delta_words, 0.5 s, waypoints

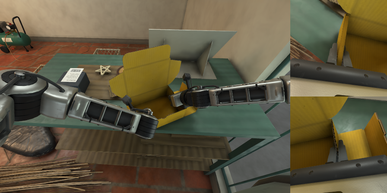R 134 481 424, -30 70 64, 91 0 42, 2. L -57 477 311, -28 72 64, 91 0 41, 10. Base. Head -12 49. Camera 1331, 0 75 66, 100 0 0

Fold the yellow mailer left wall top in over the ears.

R down 5 away 1 tipaway 1 tipleft 1 open 38 L left 3 up 3 away 3 tipaway 1 open 25 B500500500
